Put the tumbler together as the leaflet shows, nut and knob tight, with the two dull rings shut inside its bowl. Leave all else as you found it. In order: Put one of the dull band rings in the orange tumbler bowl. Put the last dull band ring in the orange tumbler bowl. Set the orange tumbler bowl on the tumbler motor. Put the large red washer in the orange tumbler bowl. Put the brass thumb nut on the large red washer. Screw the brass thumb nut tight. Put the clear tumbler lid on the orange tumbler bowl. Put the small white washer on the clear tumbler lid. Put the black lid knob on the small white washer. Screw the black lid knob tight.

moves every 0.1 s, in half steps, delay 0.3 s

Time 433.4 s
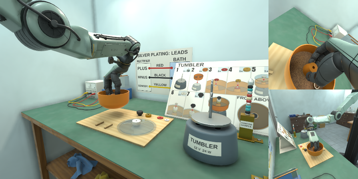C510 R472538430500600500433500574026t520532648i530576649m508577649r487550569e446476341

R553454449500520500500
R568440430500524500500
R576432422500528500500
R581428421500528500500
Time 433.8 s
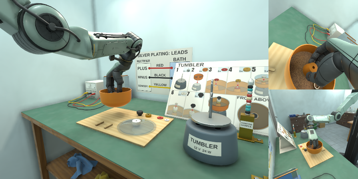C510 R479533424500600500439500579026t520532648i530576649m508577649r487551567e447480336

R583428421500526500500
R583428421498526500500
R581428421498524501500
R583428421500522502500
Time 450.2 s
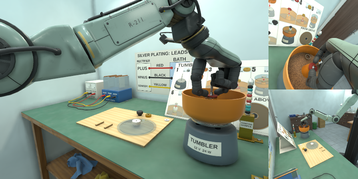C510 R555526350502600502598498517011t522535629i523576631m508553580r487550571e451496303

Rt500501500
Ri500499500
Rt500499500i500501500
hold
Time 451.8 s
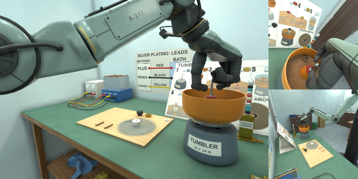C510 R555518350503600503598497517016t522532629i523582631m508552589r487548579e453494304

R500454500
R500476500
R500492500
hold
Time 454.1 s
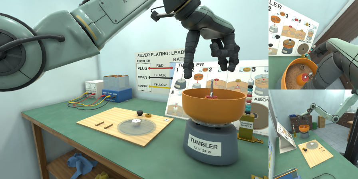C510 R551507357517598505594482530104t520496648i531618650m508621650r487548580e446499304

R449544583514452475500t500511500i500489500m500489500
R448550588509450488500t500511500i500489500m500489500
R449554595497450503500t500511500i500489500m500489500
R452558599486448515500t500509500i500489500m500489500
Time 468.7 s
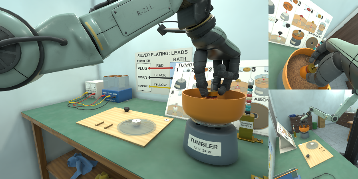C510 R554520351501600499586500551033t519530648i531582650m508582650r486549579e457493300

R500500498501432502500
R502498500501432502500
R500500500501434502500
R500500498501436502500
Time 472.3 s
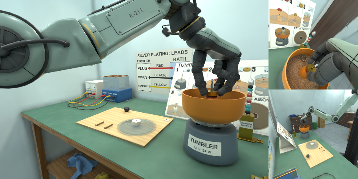C510 R554520350500600501599500489022t518534648i532574650m508575649r486551568e454492310

R499500504498572501500
R499500504498570501500t504511498r500501500
R499500504498562501500
R499500504498554501500
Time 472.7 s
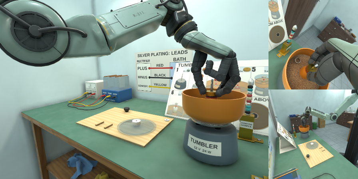C510 R554520350501600501577500436021t518534648i532574650m508575649r486551568e460482320

R499500504500548502500
R499500504500538500500
R499500504500532502500
R499500504500530502500
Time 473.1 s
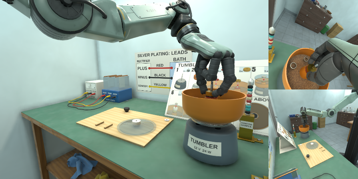C510 R554520350501600500540500409022t519534648i532574650m508575649r486552568e469467328

R500500502500520500500
hold
hold
R500500502500498502500t503510498m500496499
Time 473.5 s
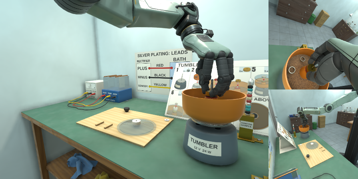C510 R554520350501600499517499401022t519534648i532574650m508575649r486552568e475454331

R500500502500494502500t501505499i499497499m500498500
R501500504500486500500t499500500i500501500m500501500
R500502502500476500500t500499500
R500502502500466500500
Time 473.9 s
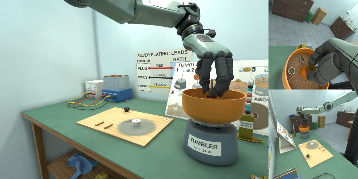C510 R554520350500600499517499401022t519534649i532575650m508575649r486552568e474455331

R500502502500460500500t500498500i500501500m500500499
R498500500500456500500t500498500i500501500m500502500
R498500500500448500500t500496500i500504500m500505500
R500500500500440500500t500497500i500504499
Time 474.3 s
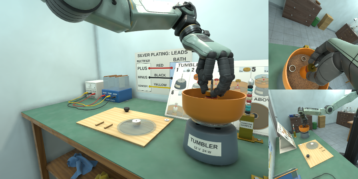C510 R554520351500600499537499407025t519533649i532577650m508577650r486552568e468468327

R500502500500434500500
R499502498500432500500i499503500r500498505
R499500498500430498500r500499506
R500500498502430499500i499501500r500499506
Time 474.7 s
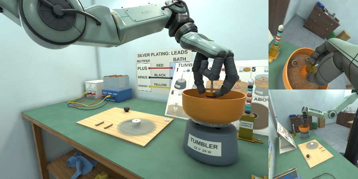C510 R554520351500600499572500431032t519530649i532581650m508582650r486552568e459482320

R500502498502432500500t500501500r500499506
R500502498502432500500r500498505
R500502498502432500500r500498505
R500500498502434500500
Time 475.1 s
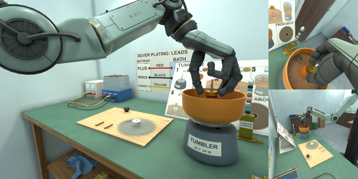C510 R554520351500600499598499478034t519529649i531583650m508582650r486550574e454492310

R500500498502436500500
R502502500502436500500
R502502500502434500500
R502500499501434502500
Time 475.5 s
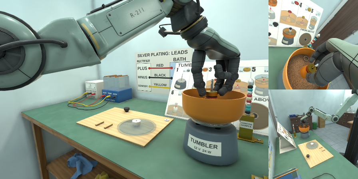C510 R554520350501600499595500530033t519530649i531583650m508582650r486548580e454494302

R500500498501434502500
R500500498501434502500
R500500498501434502500
R500500498501432502500
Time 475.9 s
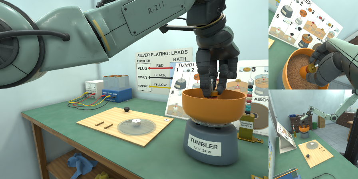C510 R554520350501600500569500573033t519530649i531583650m508582650r486548580e461490298

R500500500500432502500
R500500500500436502500
R500498500501458502500
R500498500501484502500
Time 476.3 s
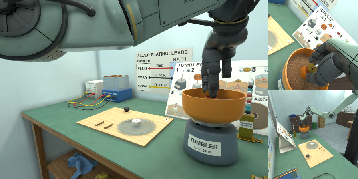C510 R554520350501600500523500597033t519530649i531583650m508582650r486548580e472480297

hold
hold
Rt500501500m500499500
Rt500504500i500496500m500496500
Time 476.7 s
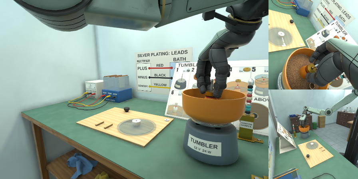C510 R554520350500600500497500600033t519530649i531583650m508582650r486548580e478473298

Rt500505500
Ri500496500m500495500
Rt500499500i500495500m500495500
hold
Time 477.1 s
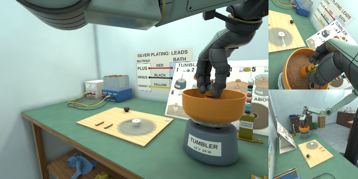C510 R554520350500600501498499600028t519533649i531580650m508579650r486548580e478473298

R500500500i500495500m500501500
Rt500502500i500499500m500499500
Rt501507499i500498499m500497499r500500499
Rt501511498i499497499m500495499r500500496
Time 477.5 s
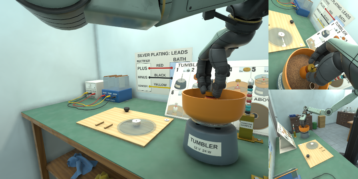C510 R554520350500600501498499600025t519532649i531576650m508576650r486548580e478473298

R500500500500502500500t501508498
R500500500500522500500t500508498i499496499m500495498r500500496
R500500500500548500500r500500497
R498500500500564500500i499495498r500500497
R498500500500570500500t501509498m500495498r500501497
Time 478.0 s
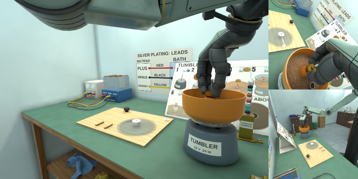C510 R554520350500600501505499600022t519534648i531576650m508576650r486548576e476476298

R500500500498572500500t502510497i499494498r500501497
R500500500498572500500t503511497m499493497r500501497
R500500500500570498500r500501497
R500500500500570498500r500501497
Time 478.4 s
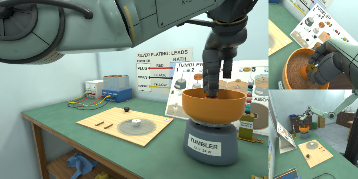C510 R554520350499600500554500584022t518535648i531575649m508576650r486549572e464488297

R498500501498570500500m500495498r500501498
R500500502498570500500
R500500502498568500500r500502499
R500500502498570500500
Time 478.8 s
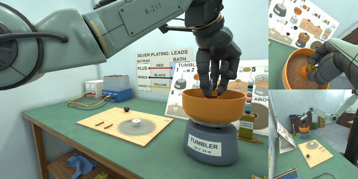C510 R554520350500600501590500543021t519535648i531575649m507575649r486550568e455494301

R500500500498572500500
R500500500498572500500
R500500502498572501500
R500500502498574501500
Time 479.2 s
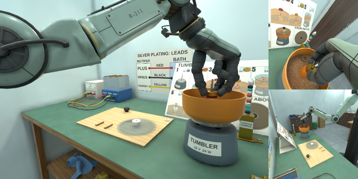C510 R554520350501600501599500490021t519535648i531575649m508575649r486552567e453493308

R500500502498574501500
R500500502500574502500
R500500500500568502500
R500500500498558501500
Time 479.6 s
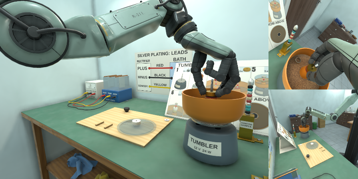C510 R554520350501600500578500438021t519535648i531575649m508575649r486552567e459484319

R500500502500552502500
R500500500500546502500
R500500500500536502500
R500500500500530500500
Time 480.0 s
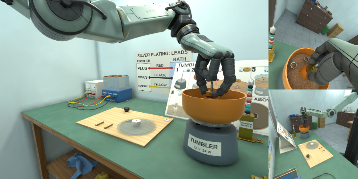C510 R554520350501600500541500409021t519535648i531575649m508575649r486552567e468469327

R500500500500526500500t502510498
R500498500500514500500t501507499i499496499m500496499
hold
hold
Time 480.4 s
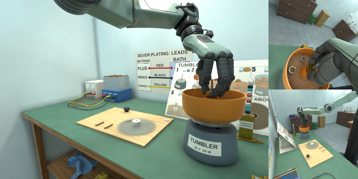C510 R554520350500600499517499401021t519535648i531575649m508575649r486552567e475454331

Rt501505499i500498499m500498499
R500500500500496500500t500501500i500499500m500499500
R500500500500486500500t500499500i500501500m500500499
R500500500500476500500m500501500
R500500500500466500500t500499500i500501500
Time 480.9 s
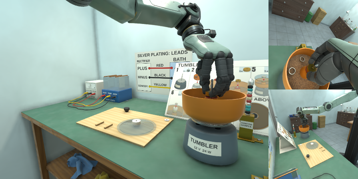C510 R554520350500600500516499401022t518534648i531575649m508576650r486552567e475454331

R500500502500458500500t500499500i500501500m500501500
R498500500500456500500t500496500i500503500m500504500
R498502500500448500500
R500502500500440500500t500498500i500503500r500500501
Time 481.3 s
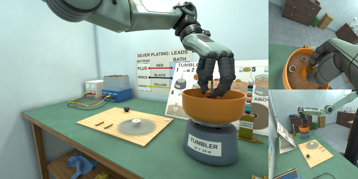C510 R555520350500600500537500407026t519532649i531577650m508577650r486552567e468468327

R499500498500436500500i500502500m500502500r500498505
R499500498500432500500t501501500i500502500r500499506
R500500498500430498500r500499506
R500500498502430499500r500499506
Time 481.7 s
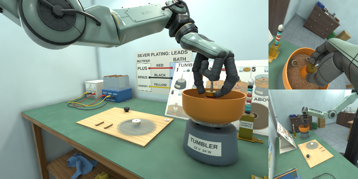C510 R554520351500600500572500431032t518529649i531580650m508581650r486552568e459482319

R500502500502430500500r500498505
R500502500500432500500r500498505
R500500498502434500500
R500500498502434500500
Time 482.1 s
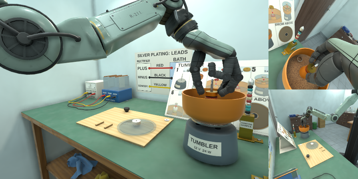C510 R554520350500600500598500478033t519530649i531582650m508582650r486550576e454492310

R500502498502434500500
R500502500501434502500
R502500500501434502500
R502500500502436500500
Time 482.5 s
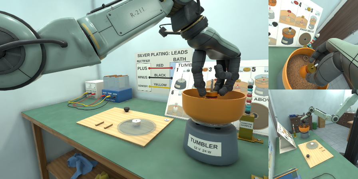C510 R554520350501600499596500530033t519530649i531582650m508582650r486548580e454494302

R502500499502434500500
R502500499501432502500
R500500498501432502500
R500500500501432502500
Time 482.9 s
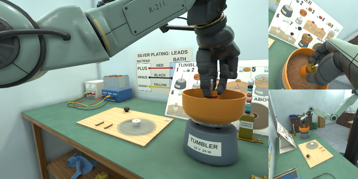C510 R554520350501600499569500573033t519530649i531582650m508582650r486548580e461490298

R500500500501434504500
R500500500499438504500
R500498500500456502500
hold
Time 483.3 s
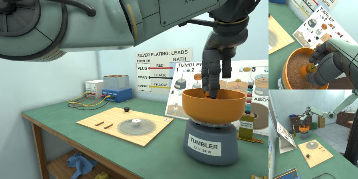C510 R554520350501600500523500597033t519530649i531582650m508582650r486548580e473480297

R499498498502498500500
hold
Rt500501500
Rt500505500i500496500m500496500
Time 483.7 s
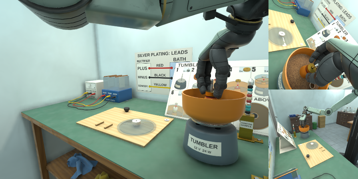C510 R554520350500600500497500600033t519530649i531582650m508582650r486548580e478473298

hold
Rt500505500i500496500m500495500
Rt500504500i500496500m500495500
Rt500499500i500495500m500495500
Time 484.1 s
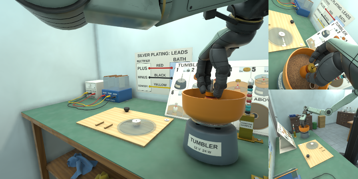C510 R554520350500600501497499600029t519532649i531580650m508580650r486548580e478473298

Rt500501500i499500500m500499500
Rt501506498i499499499m500498498r500500499
Rt501512497i499497499m500496498r500500496
R500500500t501515496i500495498m500494497
Rt501513497i500494499m500494498r500500496
R500500502500520500500r500500497
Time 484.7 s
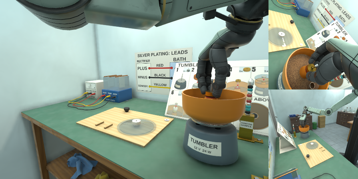C510 R554520350500600501497499600023t519535649i530577650m508577650r486548579e478473298

R500500502500546500500i499495499r500500497
R498500500500562500500t501511497r500501497
R498500500500570500500t501512497r500501497
R500500502498572500500r500501497
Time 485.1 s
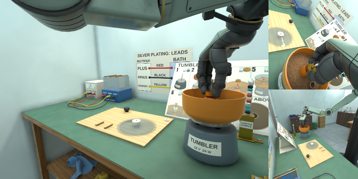C510 R554520350500600501509499600021t519536649i531576650m508576650r486549574e474479297

R500500502498572500500r500501497
R500500500500572500500r500501497
R500500502500570498500
R500502502499570498500r500501498
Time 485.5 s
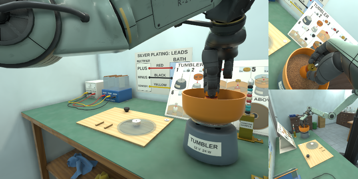C510 R554520350500600500558500581021t519536649i531576650m508577650r486550570e462490298

R500500500498570500500
R500500500498568500500
R501502502498570500500
R502500500498572500500
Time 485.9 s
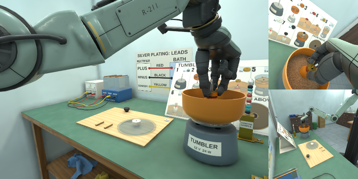C510 R554520350500600501592500539021t519536649i531576650m508577650r486551567e454494302

R502500500498572501500
R502502500498574501500
R502500500498576500500
R500500500498574500500
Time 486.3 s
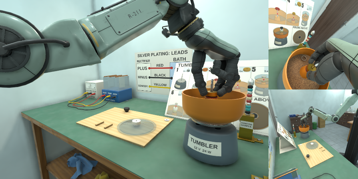C510 R554520350500600501599500485021t519536649i531576650m508576650r486551567e454491310

R500502500500572502500
R502500500500568502500
R502500500498560501500
R502502500500554502500
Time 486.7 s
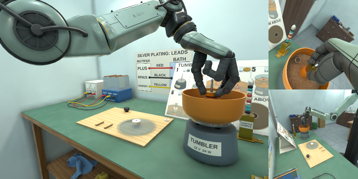C510 R554520350501600501575500434021t519536649i531576650m508576650r486551567e461481321

R500500500500546502500
R500500498500536502500
R500502498500532500500
R500500498500528500500
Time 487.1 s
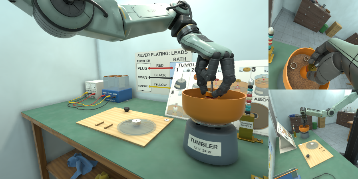C510 R554520351501600500538500407021t519536649i531576650m508576650r486551567e470465328

R500500498500516502500t503513497
hold
hold
hold
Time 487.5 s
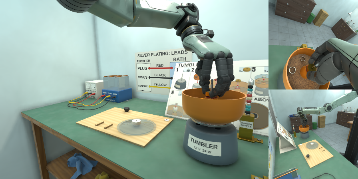C510 R554520351501600499516499401021t519536649i531576650m508576650r486551567e475452331

R500500498502498500500t501509498i499497499m500496499
R500500500502494500500t500503500i500499500m500499500
R500502500500484500500t500499500i500501500m500501500
R500502500500476500500
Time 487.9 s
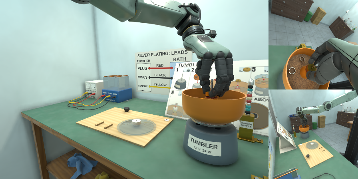C510 R554520351500600499515499401021t520536649i531576650m508576650r486551567e475453331

R500502500500466500500t500499500i500501500m500501500
R500500500500458500500i500501500m500502500
R498500500500456500500t499497500i500504500m500504500
R498500500500448500500t499496499m500505500
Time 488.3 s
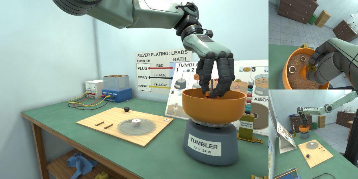C510 R555520350500600500529500404025t520533649i531577650m508577650r486551567e470464328

R498500500500440498500m500503500
R499500498500434498500r500498505
R500502498500432500500t501500500i500501500r500499506
R500502500500430500500t500501500r500500508
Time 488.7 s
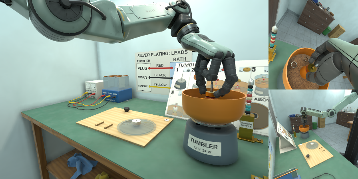C510 R554520350500600500563500422032t519530649i531581650m508582650r486551567e462479322

R500500500502430499500r500499507
R500500498502430499500r500499506
R500500498500432500500r500498504
R500500500502434500500
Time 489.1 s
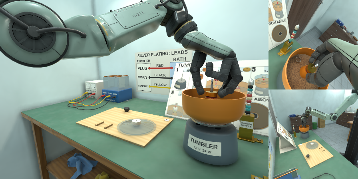C510 R554520350500600499594500465033t519530648i531582650m508582650r486550574e455490312

R500502500502434500500
R500502498502434500500
R502500499502434500500
R502498500502436500500
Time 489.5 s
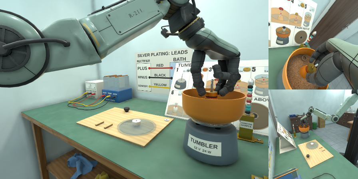C510 R554520350500600499599500517033t519530648i531582650m508582650r486548579e454494304

R502498500501436502500
R502500499501434502500
R500500498501432502500
R500500500501432502500
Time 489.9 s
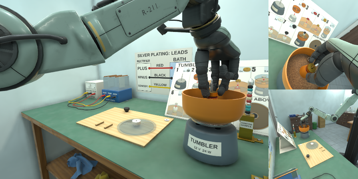C510 R554520350501600499578500562033t519530648i531582650m508582650r486548579e459492299

R502500500501432502500
R500500500501432502500
R500498500501436502500
R500496500501458502500
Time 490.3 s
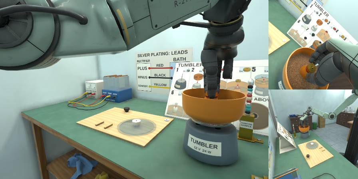C510 R554520350501600499536501593033t519530648i531582650m508582650r486548579e469483297

hold
hold
R498498500500500500500
R500500500
